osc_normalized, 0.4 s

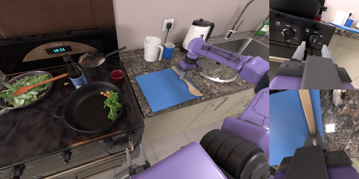R 463 -549 934, -2 1 -100, -10 -100 -1, 16. L 239 -91 848, 99 -17 0, -17 -99 5, 56. Base. Head -26 50. Camera 120 -34 1446, 58 -28 -77, -44 -90 0

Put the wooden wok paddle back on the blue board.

[0.000, 0.000, 0.000, 0.000, 0.000, 0.000, 0.14, 0.000, 0.000, 0.000, 0.000, 0.000, 0.000, -0.19, 0.000, 0.000, 0.000, 0.000, 0.000]
